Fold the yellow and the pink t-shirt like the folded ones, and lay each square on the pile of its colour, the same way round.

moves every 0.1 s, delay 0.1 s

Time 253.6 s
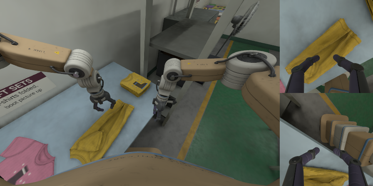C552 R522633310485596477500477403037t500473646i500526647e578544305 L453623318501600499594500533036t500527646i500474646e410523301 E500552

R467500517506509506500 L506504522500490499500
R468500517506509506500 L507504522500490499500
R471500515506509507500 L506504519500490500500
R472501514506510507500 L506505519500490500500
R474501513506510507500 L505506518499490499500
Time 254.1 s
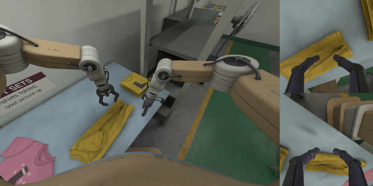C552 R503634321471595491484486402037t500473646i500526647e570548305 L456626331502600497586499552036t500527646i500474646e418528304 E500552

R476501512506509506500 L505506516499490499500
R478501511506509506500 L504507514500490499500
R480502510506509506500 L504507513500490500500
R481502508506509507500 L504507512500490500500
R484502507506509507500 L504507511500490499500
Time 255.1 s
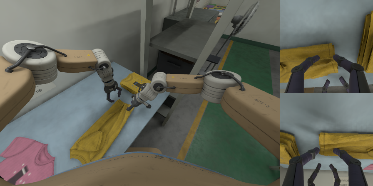C552 R485638331453586522455498411037t500473646i500526647e568559302 L460636344506600496562499578036t500527646i500474646e428539305 E500552

R498505500505509506500 L501509501500490500500
R499506499503505504500 L500509499500494500500
R500508499 L500511499
R500511499501500500500 L500512498
R501514499 L500513498
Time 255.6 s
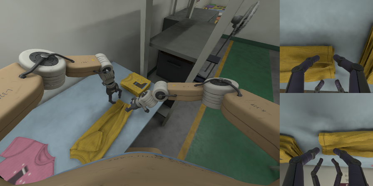C552 R483642332450581531447500415037t500473646i500526647e570566300 L460643345507600495553500585036t500527646i500474646e432545305 E500552

R500516498 L500514498
R500515498e495506497 L500514498
R501509498 L500508498
hold
hold
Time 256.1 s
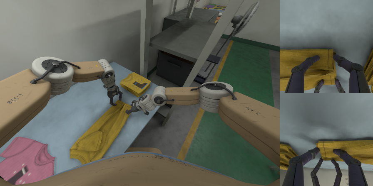C552 R483649332450581531447500415037t500473646i500526647e569569298 L460648345507600495553500585036t500527646i500474646e434550304 E500552

R500498499
hold
hold
hold
R500498500 L500498497
hold
R500499499
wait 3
R499501498 L499501496
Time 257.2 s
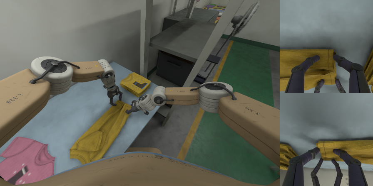C552 R483649332450581531447500415037t500473646i500526647e568569298 L460648345507600495553500585036t500527646i500474646e434550305 E500552

R498504496 L498504495
R497505495 L497505494
R497505496i500499500 L497505494
R498503497 L499503495
L500501497i500499501
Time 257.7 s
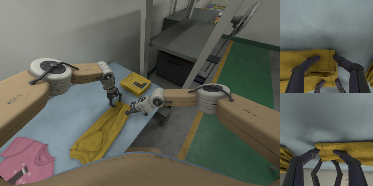C552 R482651331450581531447500415035t500473646i500525646e567570298 L459651343507600496553500585034t500527646i500476646e432551304 E500552

Ri500502501
Li500497502
Rt500505500i500497501 Lt500496500i500503501
R500501497 L499501496
R499501495t500505500i500496501 L498501494t500496501i500504501
R498501495t500505500i500496500 L498501494t500496501i500504501
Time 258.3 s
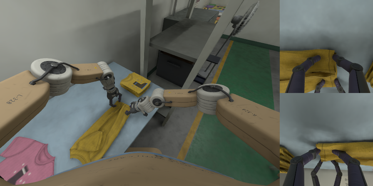C552 R481651331450581531447500415029t500477646i500522646e567570298 L458651343507600495553500585030t500524646i500478646e432551305 E500552

R498501495t500505500i500496500 L498501494t500495500i500503501
R499501495t500505500i500496501 L498501494t500494500i500504501
R499501495t500505500i500497501 L498501495t500494500i500503501
R499501496t500505500i500497501 L498501495t500495500i500503501
R499501496t500506500i500496501 L498501495t500494500i500504501
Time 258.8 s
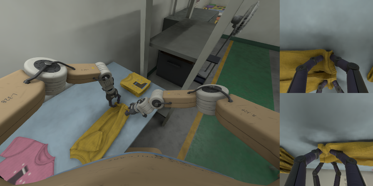C552 R480651329450581531447500415015t500483646i500515646e566571297 L458651341507600496553500585015t500517646i500485646e429550305 E500552

Rt500506500i500497501 Lt500494500i500504501
R500501497t500506500i500496501 L499501496t500494499i500504500
Rt500507499i500496500 Lt500499499i500505500
R500502498t500502499i500495500 Li500505500
Rt500508496i500493497 Lt500494498i500505498
